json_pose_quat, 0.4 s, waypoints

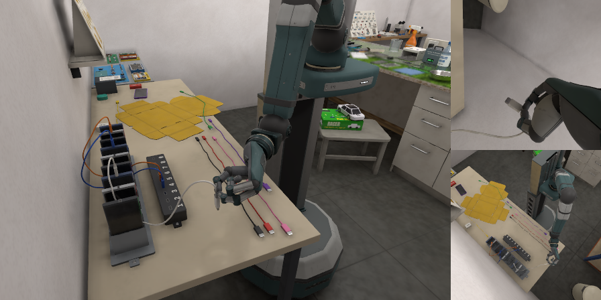R 434 -549 195, -1 -98 -21, 100 -1 1, 0, tips 17 38 107, 19 52 109, 7 46 62. Base. Camera 844 -693 556, -79 33 -51, 38 92 0
{"arm": {"position": [0.434, -0.549, 0.195], "rotation": [0.445, 0.556, 0.544, -0.445], "gripper": 0.000, "thumb": [0.017, 0.038, 0.107], "index": [0.019, 0.052, 0.109], "middle": [0.007, 0.046, 0.062]}, "base": [0.000, 0.000, 0.000]}

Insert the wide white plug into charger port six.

{"arm": {"position": [0.434, -0.548, 0.195], "rotation": [0.445, 0.555, 0.544, -0.444], "thumb": [0.019, 0.054, 0.097], "index": [0.022, 0.037, 0.098], "middle": [0.007, 0.045, 0.062]}, "base": [-0.117, 0.000, 0.000]}
